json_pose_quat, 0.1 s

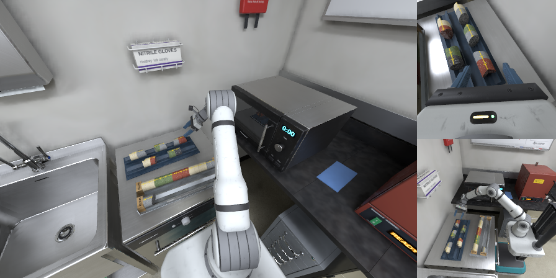R 718 -104 106, 26 69 -68, 94 -34 1, 74. Base. Camera -2 110 708, 65 -35 -67, -47 -88 0
{"arm": {"position": [0.718, -0.104, 0.106], "rotation": [0.226, -0.750, -0.527, -0.330], "gripper": 0.074}, "base": [0.000, 0.000, 0.000]}

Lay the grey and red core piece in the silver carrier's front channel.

{"arm": {"position": [0.728, -0.096, 0.096], "rotation": [0.272, -0.682, -0.601, -0.315]}}
